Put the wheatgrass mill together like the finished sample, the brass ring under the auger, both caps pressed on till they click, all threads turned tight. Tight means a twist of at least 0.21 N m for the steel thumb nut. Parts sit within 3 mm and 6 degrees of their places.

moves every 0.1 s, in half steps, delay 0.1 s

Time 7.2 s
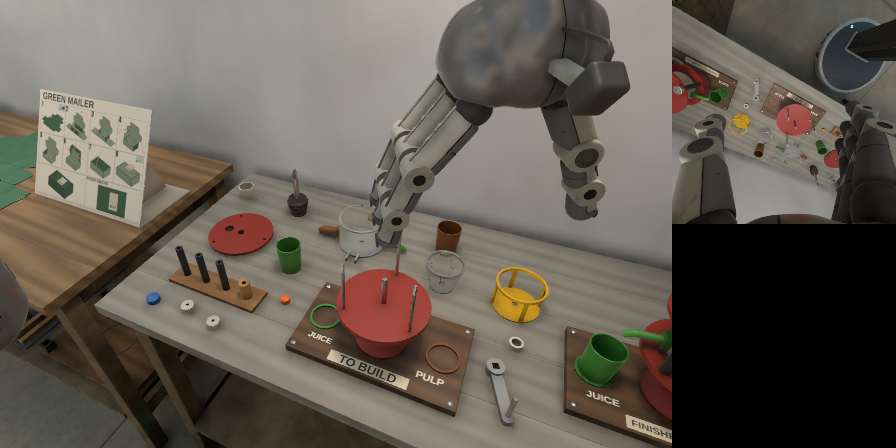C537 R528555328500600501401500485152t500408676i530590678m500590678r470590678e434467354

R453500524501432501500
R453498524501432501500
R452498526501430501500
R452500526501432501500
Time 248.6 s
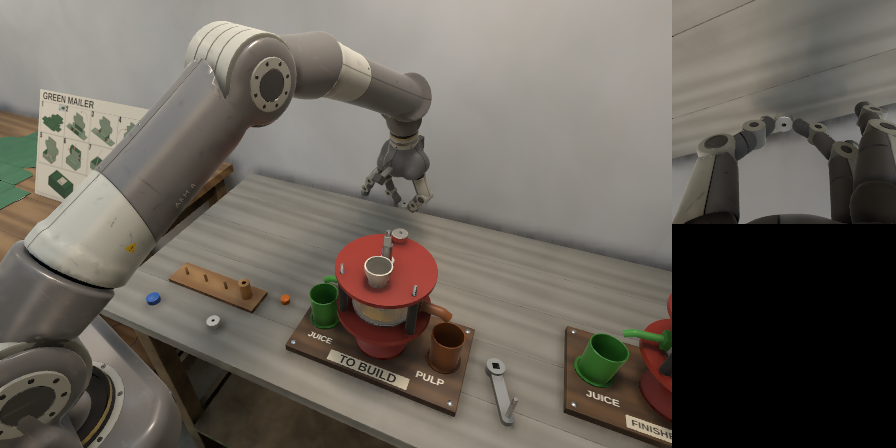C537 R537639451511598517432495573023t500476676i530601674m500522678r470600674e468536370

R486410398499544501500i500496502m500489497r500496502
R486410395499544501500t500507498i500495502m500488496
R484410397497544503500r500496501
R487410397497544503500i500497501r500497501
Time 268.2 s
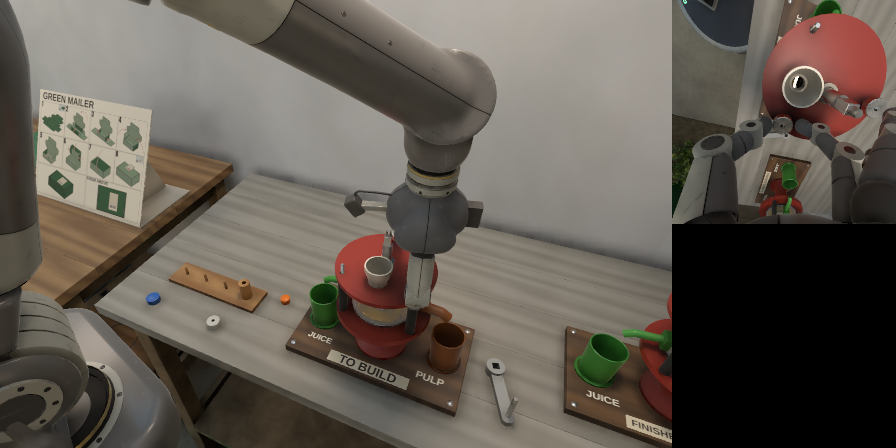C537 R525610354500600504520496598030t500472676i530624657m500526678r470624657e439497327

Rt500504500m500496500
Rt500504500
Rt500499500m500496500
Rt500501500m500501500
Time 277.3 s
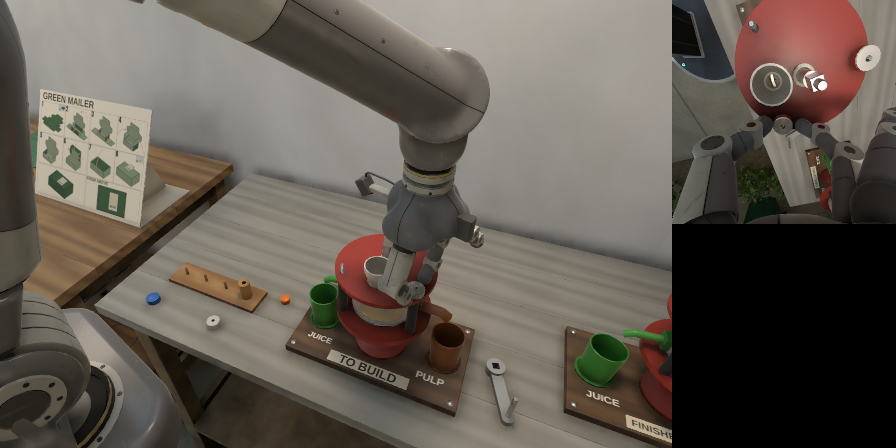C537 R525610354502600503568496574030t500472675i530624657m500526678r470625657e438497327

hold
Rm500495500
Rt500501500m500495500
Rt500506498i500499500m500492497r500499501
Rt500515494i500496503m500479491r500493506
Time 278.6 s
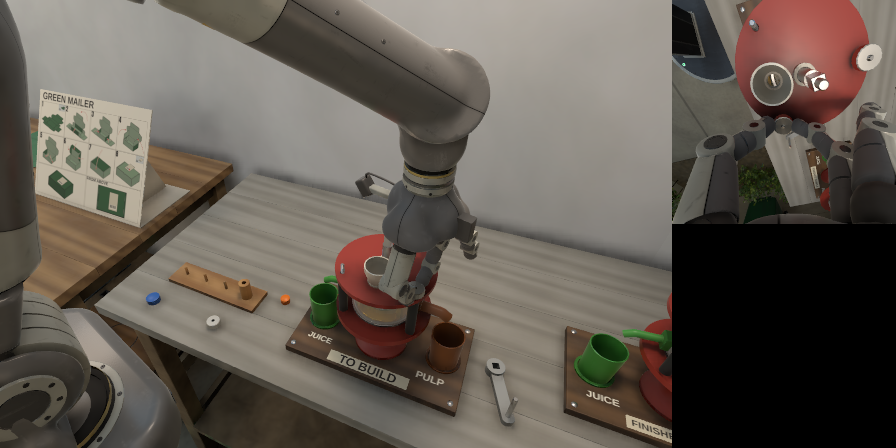C537 R525610354502600503568496574020t500476675i530607671m500520677r470607670e438497327

R500502500500518500500r500492505
R500502500500524500500
R500502500501526499500
R500502500501526499500
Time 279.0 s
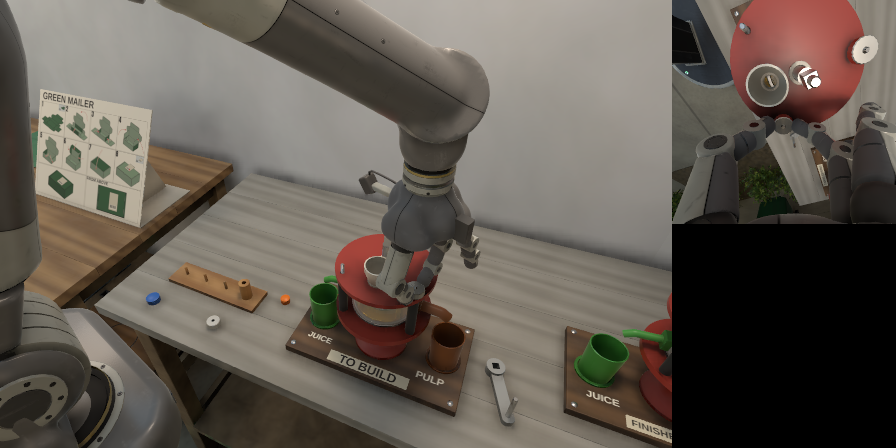C537 R525610354502600502576497564020t500476675i530605672m500520677r470598675e438497328

R500502500500526500500r500501499
R500502500500526500500
R500502500500526500500
R500502500500526500500r500498501
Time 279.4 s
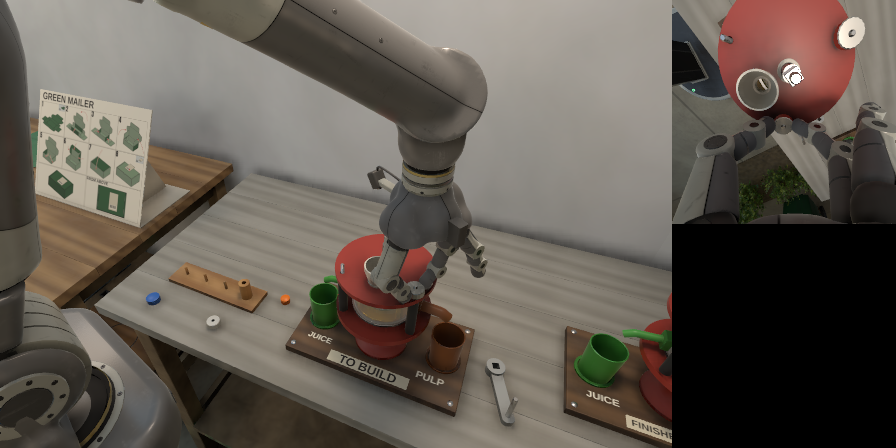C537 R525610354503600502586496551020t500476675i530605672m500520677r470598675e438497328

R500502500500526500500
R500502500500526500500
R501502499500526500500
R501502499500518500500
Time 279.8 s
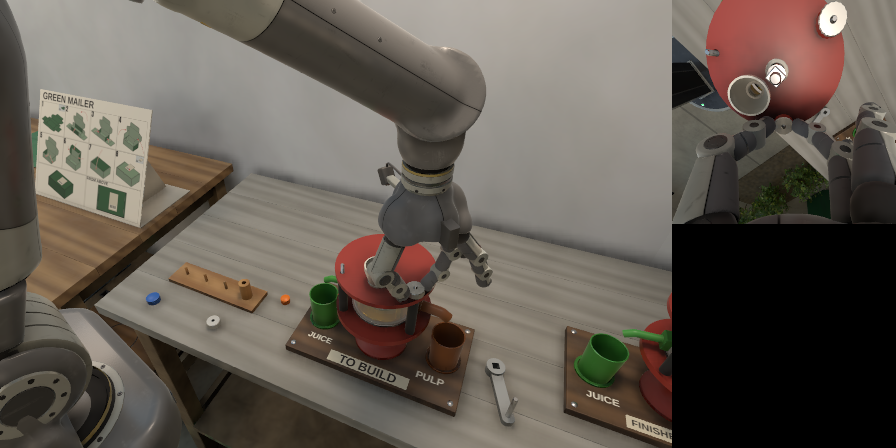C537 R525610354503600501594497534020t500476675i530605672m500520677r470597676e438497329

R500502500501508499500
hold
hold
Rt500515495i500502499m500476490
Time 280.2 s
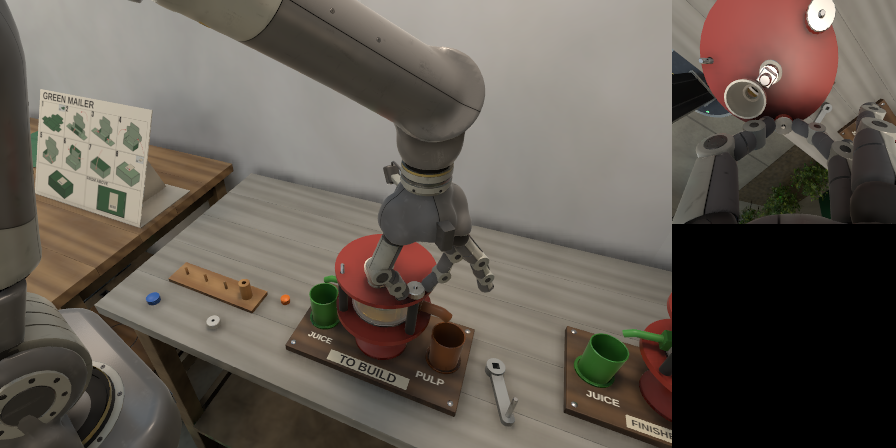C537 R525610354504600501596496527020t500476675i530605672m500520677r470596676e437497329

Rt500504499i500501500m500493498
Rt500499500m500501500
R501502499500502500500t500498500m500502500
Rt500497500m500503500
R500502500t500497500
Rt500497500
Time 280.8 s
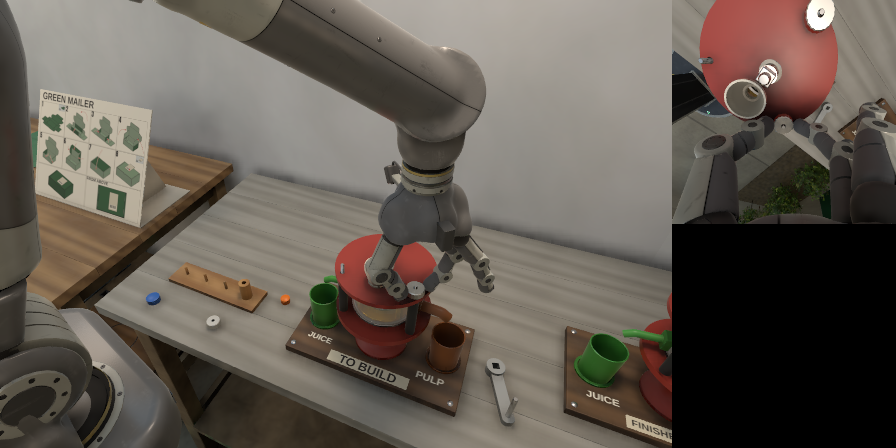C537 R525610354503600501596496527026t500474675i530605672m500524678r470596676e437497329

Rt500497500
R500500500t500497500
R500498500t500497501
R500496500
Rt500500501i500505497m500502500r500507497
Ri500508495r500516491
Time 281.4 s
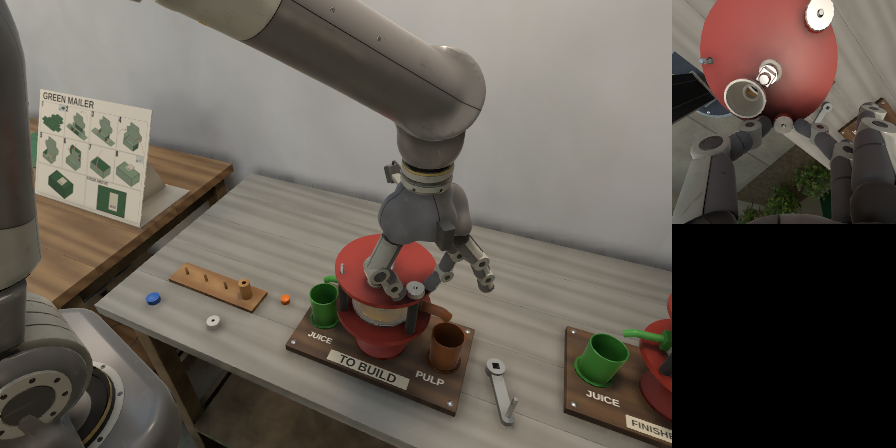C537 R525610354504600501596496526031t500470675i530605672m500524678r470597676e437497329

Ri500513490m500502500r500516490
Rt500499500i500508494m500502500r500512492
R500500500500498500500t500501500i500513489m500499500r500515488
R500500500500484500500i500513489m500499500r500510491
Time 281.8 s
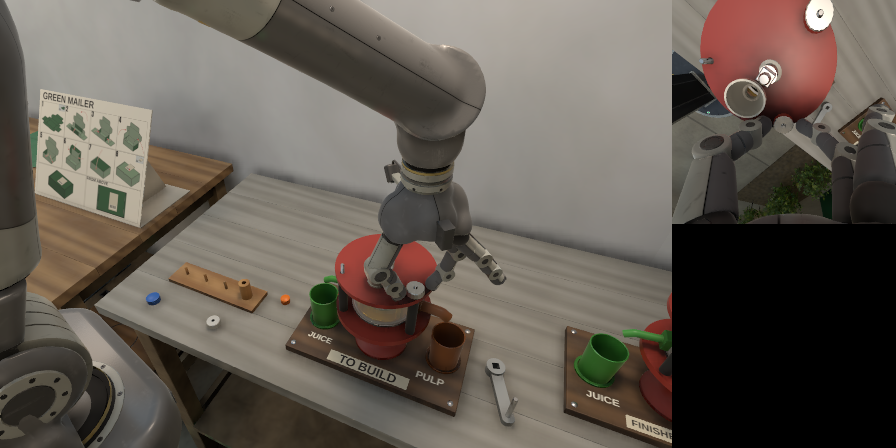C537 R525610354504600501596496527033t500471676i530614666m500527678r470615665e437497328

R500500500500470500500t500501500m500499500r500508493
R500500500500464500500i500505496
R500500500500464500500i500503497
R500500500500464500500
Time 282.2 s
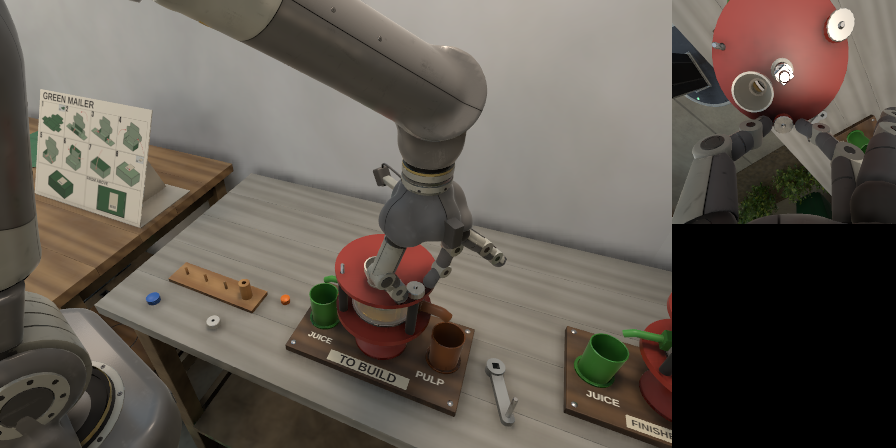C537 R525610354503600502588496547031t500472676i530623658m500526678r470625657e437497328

R500500500500466500500
R500500500500466500500
R500500500500464500500
R500500500500464500500
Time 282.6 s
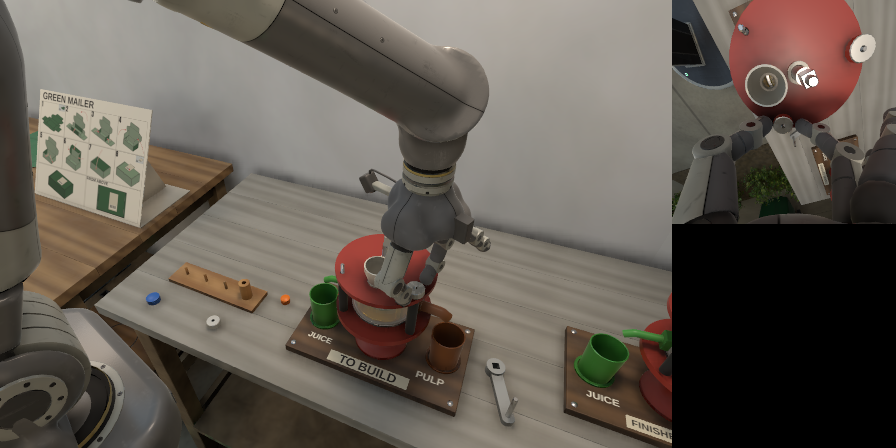C537 R525610354503600503572496569031t500472676i530625657m500526678r470625657e438497327

R500498500500466500500
R500500500500466500500
R500500500500464500500
R500500500500464500500
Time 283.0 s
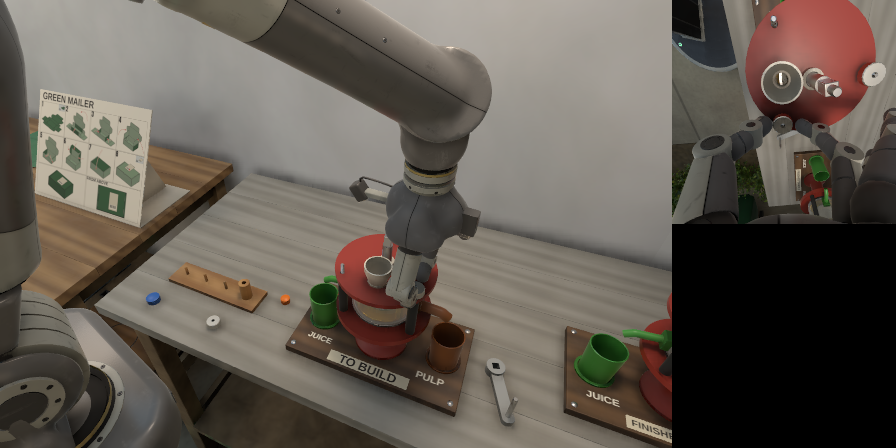C537 R525610354502600504547496588031t500472676i530625657m500526678r470625657e439497326

R500500500500466500500
R500502500500466500500
R500502500500468500500
R500502500500482500500
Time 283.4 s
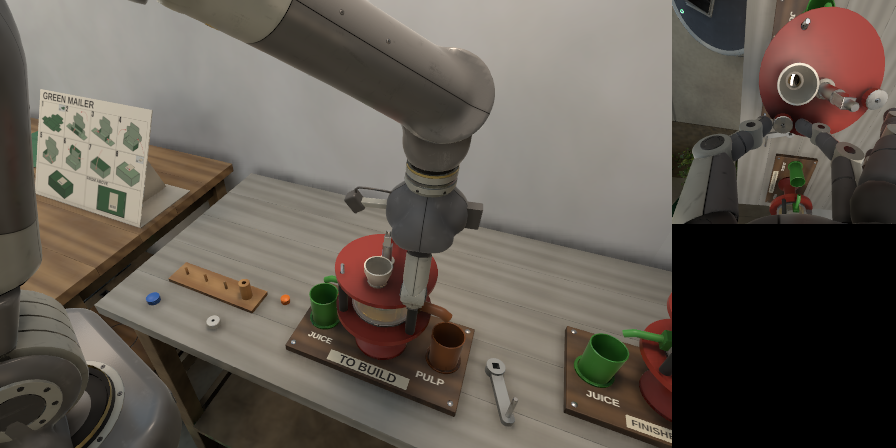C537 R525610354501600504525496597031t500472676i530625657m500526678r470625657e439497326

hold
R499500499500500500500
hold
Rt500504500m500496500
hold
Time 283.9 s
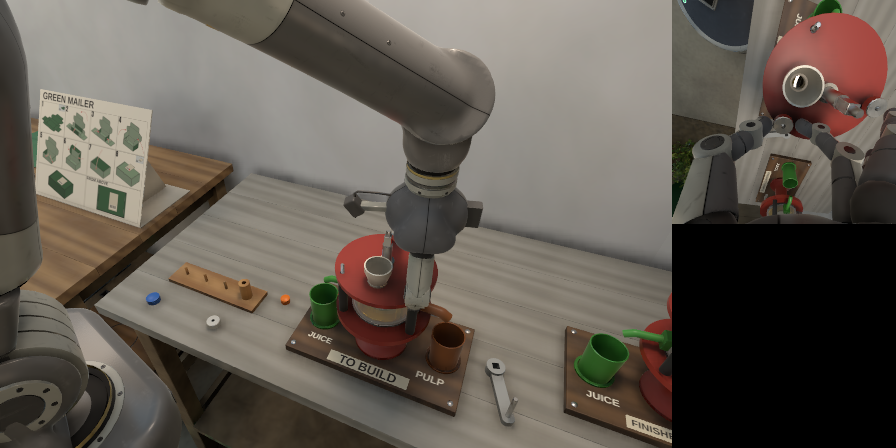C537 R525610354501600504520496598031t500472676i530625657m500526678r470625657e439497326

Rt500504500m500495500
Rt500499500m500495500
Rt500501500m500499500
Rt500510497i500496504m500486495r500496503
Rt500519493i500493506m500475488r500493506
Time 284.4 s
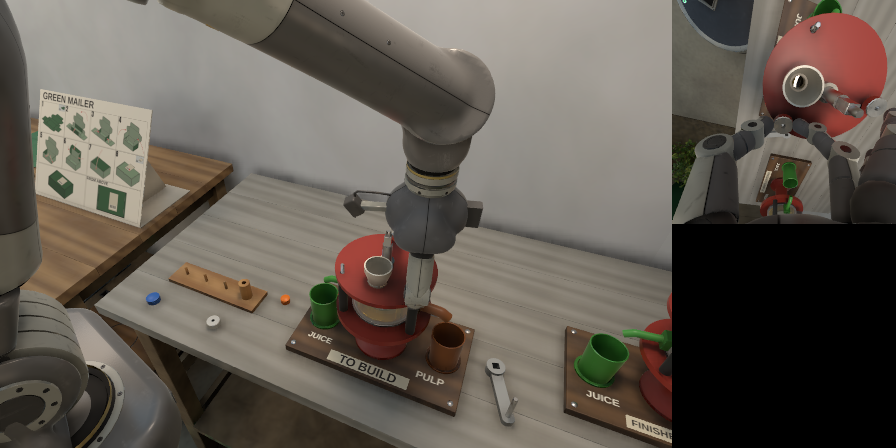C537 R525610354501600504520496598025t500474676i530625657m500522678r470625657e439497326

Rt500523491i500493506m500468484r500493506
R500500500500504500500i500492506r500492506
R500498500500514500500t500522491i500492506m500468485r500492506
R501498501500524500500i500492506r500492506
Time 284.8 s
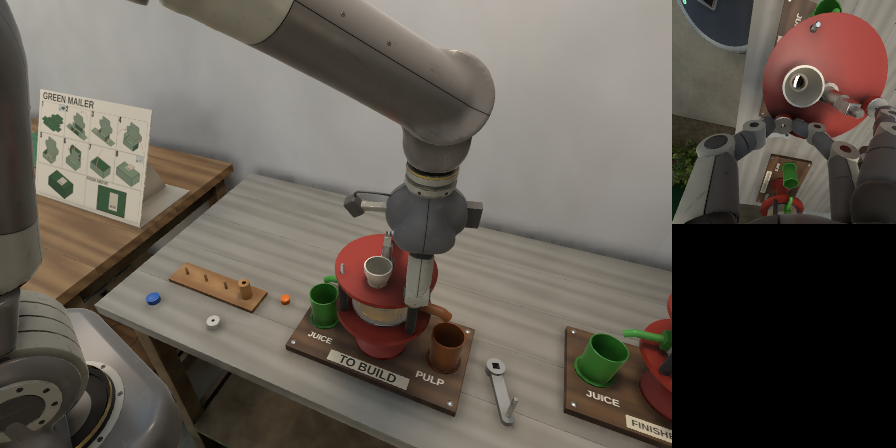C537 R525610354501600504521496598021t500476675i530617663m500520677r470617663e439497326

R501498501500528500500i500492505r500492505
R500498500500528500500i500492505r500492505
R500498500500528500500i500492505r500492505
R500498500500530500500i500492505r500492505
